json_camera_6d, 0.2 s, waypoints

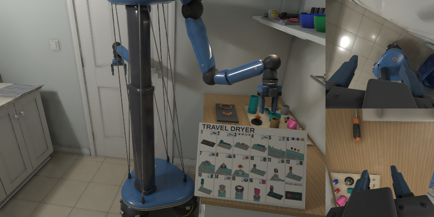R 502 9 1109, 5 95 29, -100 6 -2, 48. L -366 -295 1956, 0 91 42, 100 -4 8, 94. Base. Camera 1547, 0 -91 -42
{"right": {"position": [0.502, 0.009, 1.109], "rotation": [0.034, 0.292, -0.956, -0.998, 0.058, -0.018], "gripper": 0.048}, "left": {"position": [-0.366, -0.295, 1.956], "rotation": [-0.086, -0.418, 0.904, 0.996, -0.038, 0.077], "gripper": 0.094}, "base": [0.000, 0.000, 0.000]}

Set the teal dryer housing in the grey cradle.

{"right": {"position": [0.527, -0.013, 1.152], "rotation": [-0.337, 0.277, -0.900, -0.935, 0.010, 0.354], "gripper": 0.048}, "left": {"position": [-0.366, -0.295, 1.957], "rotation": [-0.086, -0.417, 0.905, 0.996, -0.038, 0.077], "gripper": 0.094}, "base": [0.000, 0.000, 0.000]}
